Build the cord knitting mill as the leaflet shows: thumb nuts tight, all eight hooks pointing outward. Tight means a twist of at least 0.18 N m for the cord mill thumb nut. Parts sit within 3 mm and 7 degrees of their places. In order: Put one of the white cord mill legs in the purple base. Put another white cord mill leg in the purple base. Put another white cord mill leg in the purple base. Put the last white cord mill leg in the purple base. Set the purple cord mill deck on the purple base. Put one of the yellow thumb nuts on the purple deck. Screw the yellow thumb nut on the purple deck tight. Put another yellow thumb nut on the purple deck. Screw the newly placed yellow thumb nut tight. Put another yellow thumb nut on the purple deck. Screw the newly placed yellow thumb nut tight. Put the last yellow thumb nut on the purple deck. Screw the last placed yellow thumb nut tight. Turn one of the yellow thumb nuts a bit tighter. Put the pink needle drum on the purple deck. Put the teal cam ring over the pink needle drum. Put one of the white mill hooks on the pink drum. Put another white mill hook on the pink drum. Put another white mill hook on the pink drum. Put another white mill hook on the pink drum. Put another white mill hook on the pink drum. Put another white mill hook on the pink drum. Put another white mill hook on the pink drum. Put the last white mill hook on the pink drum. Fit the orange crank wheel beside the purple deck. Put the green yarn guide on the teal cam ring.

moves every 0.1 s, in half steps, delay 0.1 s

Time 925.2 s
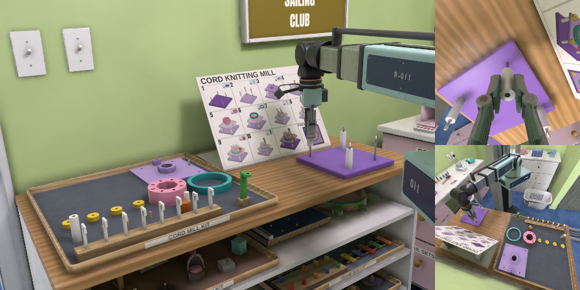C516 R562579551500600500502500600017e570522527

R500544500
R500524500
R500510500
hold
hold
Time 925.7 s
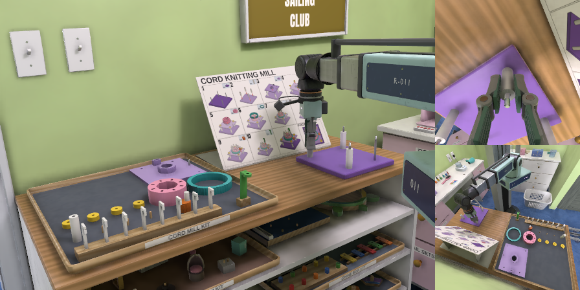C516 R562587551500600500502500600017e570529527

hold
R500500500500500500515
hold
hold
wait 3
R500488500
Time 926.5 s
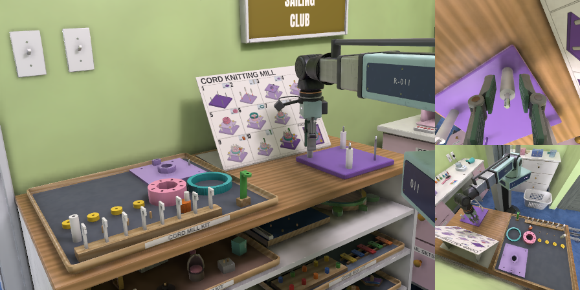C516 R562587551500600500502500600032e570529527

R500468500
R500442500
R500420500
R491410493
R475410481
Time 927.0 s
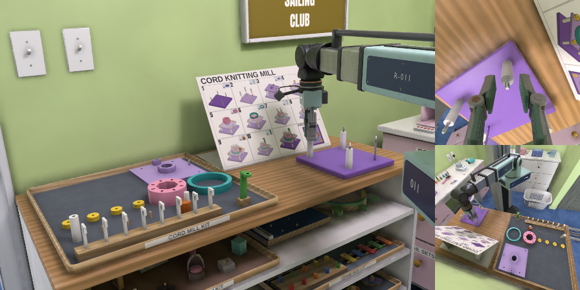C516 R562577551500600500502500600032e570523527

R450428461
R420458439
R397486418
R379502407
R372506402
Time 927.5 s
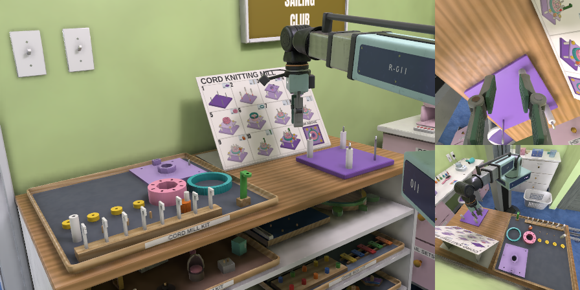C516 R549566540500600500502500600032e560512519

R368508400
R368508398
R368508398
R368508398
R366508399
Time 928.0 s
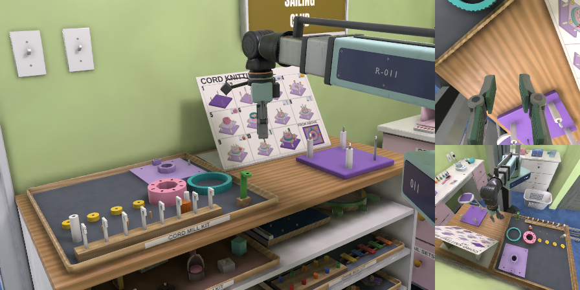C516 R519568518501600501502499600032e534513498

R366508399
R366508399
R368508398
R368508398
R368510398
